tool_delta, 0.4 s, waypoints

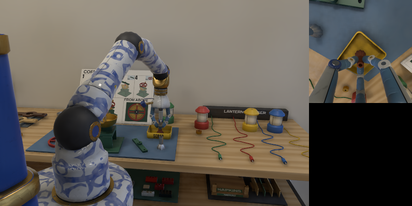R 27 446 1156, -1 100 0, -2 0 100, 13, tips 0 -14 146, 12 7 147, -13 7 146. Base. Camera 503, 0 28 96, 100 0 0

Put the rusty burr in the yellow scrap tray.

R500498479500500500510t500494500i506504500m495503500 B500500500
